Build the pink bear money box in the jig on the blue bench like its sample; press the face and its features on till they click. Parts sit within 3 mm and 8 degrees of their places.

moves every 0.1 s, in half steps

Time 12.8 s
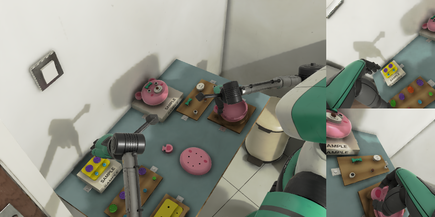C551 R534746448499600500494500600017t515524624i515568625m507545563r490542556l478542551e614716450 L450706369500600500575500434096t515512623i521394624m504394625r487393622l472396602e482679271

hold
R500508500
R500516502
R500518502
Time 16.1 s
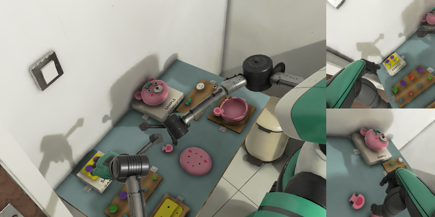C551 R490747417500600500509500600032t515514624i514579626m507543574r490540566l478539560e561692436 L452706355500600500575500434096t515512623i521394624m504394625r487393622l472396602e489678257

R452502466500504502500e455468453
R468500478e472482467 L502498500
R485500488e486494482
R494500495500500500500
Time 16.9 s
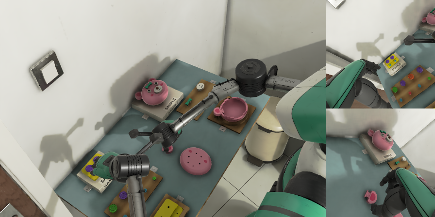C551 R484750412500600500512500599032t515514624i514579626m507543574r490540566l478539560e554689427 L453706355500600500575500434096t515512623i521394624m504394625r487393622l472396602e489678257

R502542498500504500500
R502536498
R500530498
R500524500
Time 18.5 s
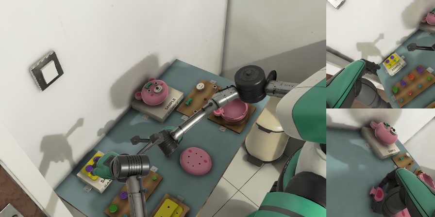C551 R484758412500600501513499599025t515518624i515574626m507543574r490540566l478539560e554694425 L453706355500600500575500434096t515512623i521394624m504394625r487393622l472396602e489678257

R502506500498500500500t500505500i500493500
Rt500505500i500492499
Rt500505500i501491499
Rt500505500i501491499
Rt500503499i501494499
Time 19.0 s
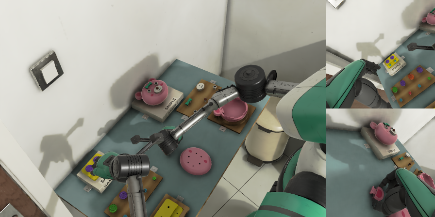C551 R484758412500600501513499599018t515524625i515570626m507543574r490540566l478539560e554693426 L453706355500600500575500434096t515512623i521394624m504394625r487393622l472396602e489678257

Rt501510498i502488497m500500498r500500498l501500498
Rt501516496i503481495m500500497r500500497
Rt501517495i503480494m500500497l501500497
R500502498m500500497r500500497
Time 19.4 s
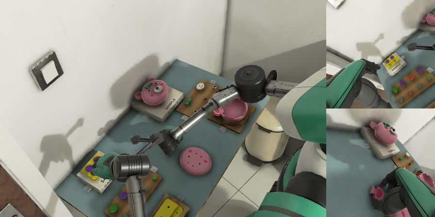C551 R484758412500600501513499599016t515525624i515569626m507544571r490540563l479539557e554694426 L453706355500600500575500434096t515512623i521394624m504394625r487393622l472396602e489678257

R500494498m500500497r500500497l501500497
R504478500498496500500t501517496m500500497
R511458509500490500500i502482495m500500497r500500497l500500498e511472529
R531454530500474500500m500500497l500500498
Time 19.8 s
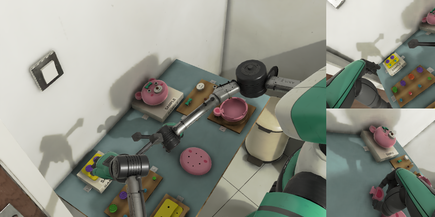C551 R485753413500600500510500600017t515524624i515568625m507544568r491540560l479539555e555691429 L452706355500600500575500434096t515512623i521394624m504394625r487393622l472396602e489678257

R556468553500450500500
R575480567498432500500m500500497r500501498l500501498
R580486572498426498500e629464603
R581484570498426498500e643462587
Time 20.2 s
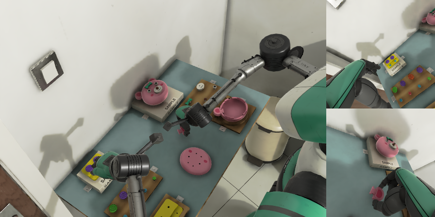C551 R501748428500600500459500591017t515524624i515568625m507544564r491541558l479540552e576684450 L453706355500600500575500434096t515512623i521394624m504394625r487393622l472396602e489678257

R581484568498428500500m500501498r499501499l500501499e657468570
R581486568498428500500e666476549
R581486570498426500500
R578486571500426500500t501518495r500501499l500501499
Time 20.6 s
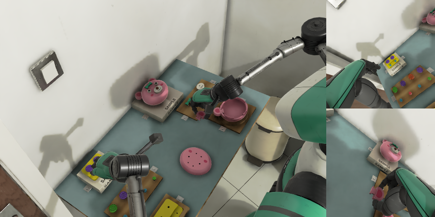C551 R518745442500600500417500556017t515524624i515568625m507545563r490542557l478541551e611678461 L452706355500600500575500434096t515512623i521394624m504394625r487393622l472396602e489678257

R579494569500428500500
R575498565498432500500
R567500562498438500500
R562500559500442500500
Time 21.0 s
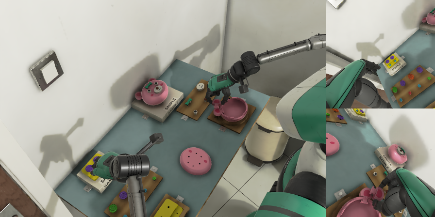C551 R534744455500600500401500511017t515524624i515568625m507545563r490542556l478542551e638678457 L453706355500600500575500434096t515512623i521394624m504394625r487393622l472396602e489678257

R560500557500442500500
R560502557500442500500
R549508546500452502500
R533516528500468502500
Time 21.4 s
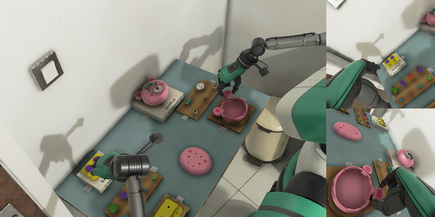C551 R545745466499600500403499475017t515524624i515568625m507545563r490542556l478542551e646678454 L453706355500600500575500434096t515512623i521394624m504394625r487393622l472396602e489678257

R517516512500484500500
R506508503498494498500
hold
hold
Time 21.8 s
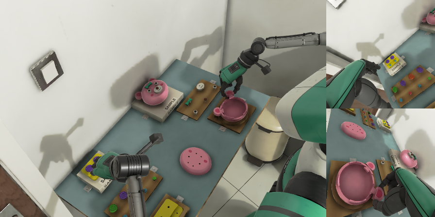C551 R547747467500600499404500471017t515524624i515568625m507545563r490542556l478542551e646678454 L453706355500600500575500434096t515512623i521394624m504394625r487393622l472396602e489678257

R500500500
R498504500502502500500
R496508500
R496510498500502500500
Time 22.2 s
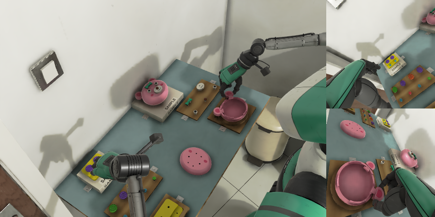C551 R546748467500600500404500471017t515524624i515568625m507545563r490542556l478542551e646678454 L453706355500600500575500434096t515512623i521394624m504394625r487393622l472396602e489678257

R500510500
R502512500
R500512500
hold
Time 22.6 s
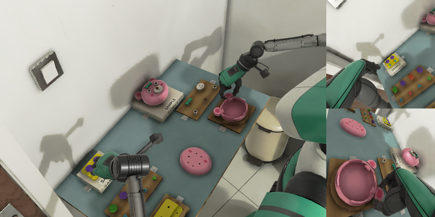C551 R546751467500600500404500472017t515524624i515568625m507545563r490542556l478542551e645679454 L453706355500600500575500434096t515512623i521394624m504394625r487393622l472396602e489678257

hold
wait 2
Lt500503499i500496498m500499499
Lt499510495i500489494m500492496r500496498l500498499
Lt498517490i500483490m500488493r500489494l499493495
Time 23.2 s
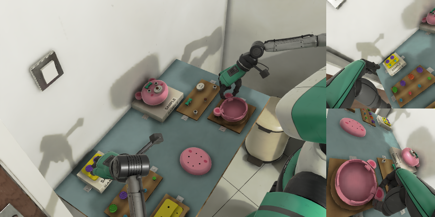C551 R546751467500600500404500472017t515524624i515568625m507545563r490542556l478542551e645679454 L453706355500600500575500434096t515518620i521391623m504389623r487391621l472395602e489678257

Lt502520486i500478484m500481486r500481487l499487490
Lt500515488m500487489r500481486l499485487
Lt501509492i500491491m500491492l498486486
Lt498503496i500496495m500494495r500493494
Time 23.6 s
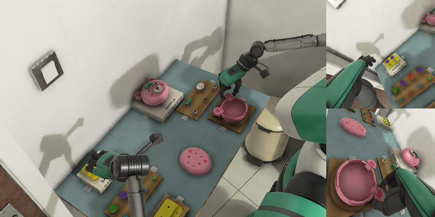C551 R546751467500600500404500472017t515524624i515568625m507545563r490542556l478542551e645679454 L453706355500600500575500434096t515536607i521371608m504374611r487371606l470379588e489678257

Lt498501499
Rt501514497i502486497r500501500 L502500500t500498501i500504503m500501502r500503503l501503503
R502502500t500505499i501494499 L515510510t501496504i500505504m500504504r500506505l501503503
Rt500499500i500501500r500499500 L530522523t501496504i500505504m500504504
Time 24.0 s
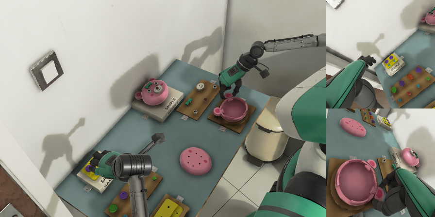C551 R546751467500600500404500472018t515524624i514569626m507545563r490543556l478542551e645679454 L455708356500600500575500434096t515534609i521374611m504374612r487373609l472383592e489678258

R500502500t500499500r500499500 L550538540t501496504i500505504m500505504r500505504
R500502500t500498500i500502500 L567548552t500497503i500503503r500503502
Rt500498500i500502500 L580558561502500502500t500497502i500500501m500501500e477516542
Rt500495500i500505500m500500501r500500501l500500501 L587564566t500495503i500503501m500502500
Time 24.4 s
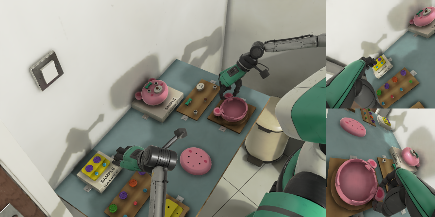C551 R546751467500600500404500472022t515521624i514572626m507545563r490542556l478542551e645679454 L469719368499600500575501434096t515530613i521377613m504377614r487377611l472384593e486681264

Rt500492500i500508500m500499505r500500503l500498504 L589566569t501500500i500501500m500500501
Rm500498507r500499504l501497504 L591566571t500497502i500504502m500501501
R500496500t500496500i501504500m500498508r500499507l500499504 L591566571t500491504i500506503m500503501
R500492500m499500506l500500502 L591566569502500500500t500501500i500499500m500500501
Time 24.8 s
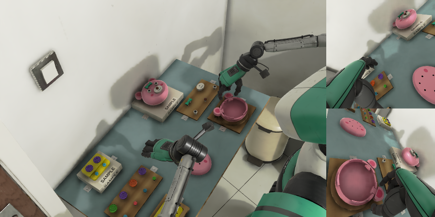C551 R546751467500600500404500472031t515515624i515579626m507543570r490541561l478539555e645679454 L486731381499600500575501434096t515526615i521381615m504378615r487377611l472384593e480689282

R500474500m499501504r500499504l500500502 L587566566502500502500t500503498m500499500e497542596
R500454504r500500502 L583562564e505538595
R496440522m500500502r500500502l500500502 L571550552e511534582
R491436543m500500501 L556540539e513530562
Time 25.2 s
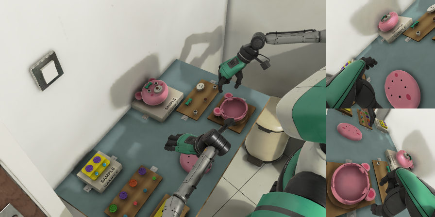C551 R546740470500600500404500472032t515514624i515579626m506543574r490540565l478540557e646678454 L506745395498600501575502434096t515528614i521379614m504378615r487377611l472383593e481698302

R488438553l501500502 L537528528e509520541
R488446553500498500500 L522516519502500500500
R491460541 L511508507
R495470530l500500501
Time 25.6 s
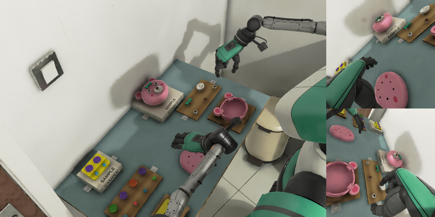C551 R543730481500600500404500471032t515514624i515579626m506543574r490540566l479539559e642676456 L510749398498600502576503435096t515528613i521378614m504378615r487377611l472383593e483701309

R498484516
R499494506
hold
hold
L500520500
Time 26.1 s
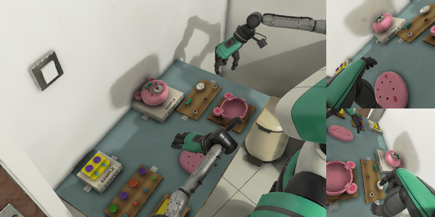C551 R543729482500600500404500471032t515514624i515579626m506543574r490540566l479539559e641676456 L510749398498600502576503434096t515528613i521378614m504377615r487377611l472383592e483701308

L500540500
L500542500
L500534500
L500530498
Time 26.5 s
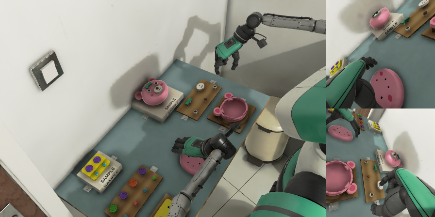C551 R543729482500600500404500471032t515514624i515579626m506543574r490540566l479539559e641676456 L510757398498600502576503434096t515528613i521378614m504377615r487377611l472383592e484705308

L500526498
L500516498
L500504500
hold
hold
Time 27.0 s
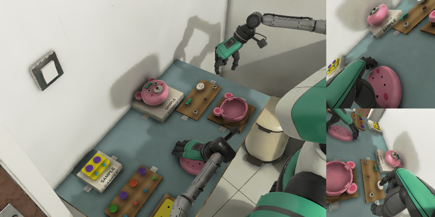C551 R543729482500600500404500471032t515514624i515579626m506543574r490540566l479539559e641676456 L510760398498600502576503435096t514528613i521378614m504377615r487377611l471382592e485706307

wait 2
Lt501496503i500505504m500505504r500505504l500505505
hold
Lt500496503i500506504m500505504l500505505
Li500507504m500506503r500505503l500505504
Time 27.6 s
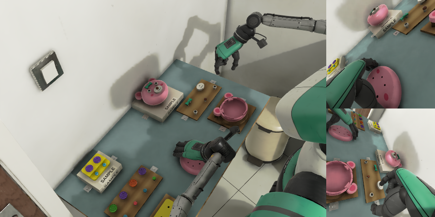C551 R543729482500600500404500471032t515514624i515579626m506543574r490540566l479539559e641676456 L510760398498600502576503435096t515525616i521383618m504382619r488382615l472388597e485706307

Lt500498501i500506504m500506504r500505503l500508506
Lt500497501i500505503m500505503r500505503l500504503
Lt500496502i500506503m500505503r500504503l500506504
Lt500496502i500507503m500506503r500504503
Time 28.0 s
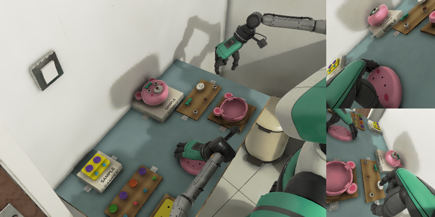C551 R543729482500600500404500471032t515514624i515579626m506543574r490540566l479539559e641676456 L510760398498600502576503435096t515521618i521390622m504387622r488387618l471395602e485706307

Lt500496502i500504502m500506503r500505503l501504502
Lt500501500i501500500m500507503r500506502l501503502
Lt500502499m500508502r500506501
Lr500505501l500499500
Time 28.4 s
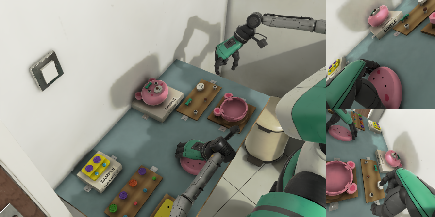C551 R543729482500600500404500471032t515514624i515579626m506543574r490540566l479539559e641676456 L510760398497600502576504435096t515521618i522391623m504389624r488394621l472399604e485706307

Lm500508501r500506500
Li499500500r500505500l500502501
Lr499500500l500504502
Lm500505501r500498500l500504502
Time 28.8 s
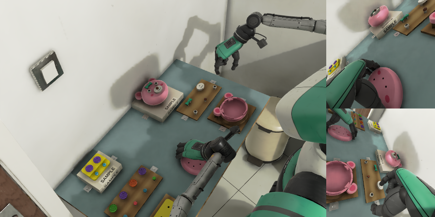C551 R543729482500600500404500471032t515514624i515579626m506543574r490540566l479539559e641676456 L510760398497600503575504435096t515523617i521391622m504391624r487398621l473402606e485706307

Ll500505502
Lm500501500l500505502
Lt500493503i500503501l499493497
Lt500487504i500506502m500503501r500501500
Lt500484505i500508503m500505501l500492496
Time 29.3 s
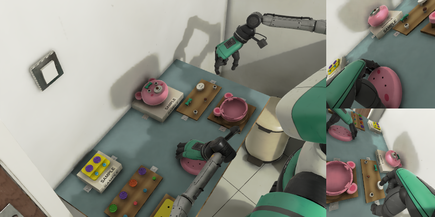C551 R543729482500600500404500471032t515514624i515579626m506543574r490540566l479539559e641676456 L510760398497600502575504434096t515518620i521391623m504390624r487395621l472400605e485706307

Lt500488504i500509503r500503501
L500500500t499490502i500510503m500507501r500504501
L500494500t499491502
L504478504500504500500e493484505
